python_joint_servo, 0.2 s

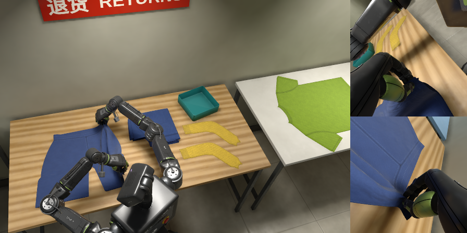R joints 84 31 -64 44 87 -73 -53, 676 -281 86, 12 -18 -98, 54 84 -9, 0, tips 16 44 122, 19 60 125, 4 57 125, -12 53 122, -28 55 109. L joints 87 14 -72 103 114 -71 -33, 307 -100 150, -5 -9 -99, 51 85 -10, 0, tips 15 -44 122, 20 -59 125, 5 -59 125, -13 -53 122, -28 -54 109. Torso joints 296. Base. Camera -403 424 1673, 38 -52 -77, -74 -66 8
right.servo_j([1.475, 0.548, -1.122, 0.769, 1.524, -1.279, -0.924])
right.gripper.move(0.000)
right.move_thumb(0.016, 0.044, 0.122)
right.move_index(0.019, 0.060, 0.125)
right.move_middle(0.004, 0.057, 0.125)
right.move_ring(-0.012, 0.053, 0.122)
right.move_little(-0.028, 0.055, 0.109)
left.servo_j([1.524, 0.249, -1.256, 1.797, 1.984, -1.233, -0.576])
left.gripper.move(0.000)
left.move_thumb(0.015, -0.044, 0.122)
left.move_index(0.020, -0.059, 0.125)
left.move_middle(0.005, -0.059, 0.125)
left.move_ring(-0.013, -0.053, 0.122)
left.move_little(-0.028, -0.054, 0.109)
torso.move(0.296)
base.move(0.000, 0.000, 0.000)

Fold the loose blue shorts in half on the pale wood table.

right.servo_j([1.489, 0.532, -1.131, 0.761, 1.508, -1.286, -0.914])
right.move_thumb(0.019, 0.069, 0.109)
right.move_index(0.020, 0.043, 0.119)
right.move_middle(0.004, 0.049, 0.122)
right.move_ring(-0.012, 0.054, 0.122)
right.move_little(-0.027, 0.055, 0.109)
left.servo_j([1.521, 0.295, -1.225, 1.785, 2.022, -1.279, -0.615])
left.move_thumb(0.019, -0.068, 0.110)
left.move_index(0.020, -0.042, 0.118)
left.move_middle(0.004, -0.050, 0.121)
left.move_little(-0.027, -0.054, 0.109)
